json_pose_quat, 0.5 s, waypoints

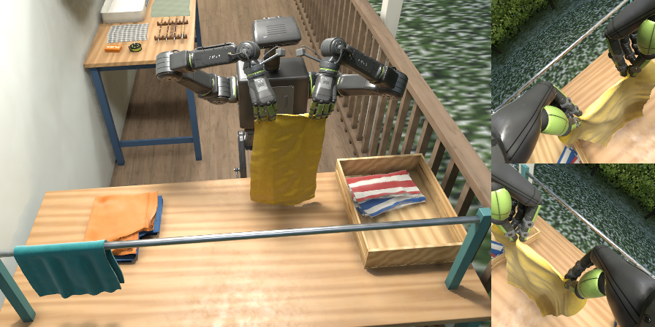R 390 -41 1255, -4 14 -99, 98 22 -1, 0, tips 16 39 125, 22 51 126, 9 52 126, -13 47 122, -28 49 109. L 392 101 1253, -5 -14 -99, -97 23 2, 0, tips 14 -38 125, 23 -50 126, 3 -50 126, -13 -47 121, -28 -49 110. Base. Camera 1600 -174 2119, -75 3 -66, 6 100 -3
{"right": {"position": [0.390, -0.041, 1.255], "rotation": [0.060, -0.623, -0.779, -0.044], "gripper": 0.000, "thumb": [0.016, 0.039, 0.125], "index": [0.022, 0.051, 0.126], "middle": [0.009, 0.052, 0.126], "ring": [-0.013, 0.047, 0.122], "little": [-0.028, 0.049, 0.109]}, "left": {"position": [0.392, 0.101, 1.253], "rotation": [0.065, 0.619, -0.782, 0.039], "gripper": 0.000, "thumb": [0.014, -0.038, 0.125], "index": [0.023, -0.050, 0.126], "middle": [0.003, -0.050, 0.126], "ring": [-0.013, -0.047, 0.121], "little": [-0.028, -0.049, 0.110]}, "base": [0.000, 0.000, 0.000]}

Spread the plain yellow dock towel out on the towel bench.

{"right": {"position": [0.359, -0.041, 1.289], "rotation": [0.077, -0.621, -0.779, -0.026], "thumb": [0.020, 0.079, 0.103], "index": [0.019, 0.027, 0.114], "middle": [0.005, 0.039, 0.119], "ring": [-0.012, 0.048, 0.122]}, "left": {"position": [0.360, 0.102, 1.286], "rotation": [0.084, 0.617, -0.782, 0.022], "thumb": [0.017, -0.059, 0.117], "index": [0.020, -0.039, 0.121], "middle": [0.004, -0.043, 0.122], "little": [-0.028, -0.049, 0.109]}}
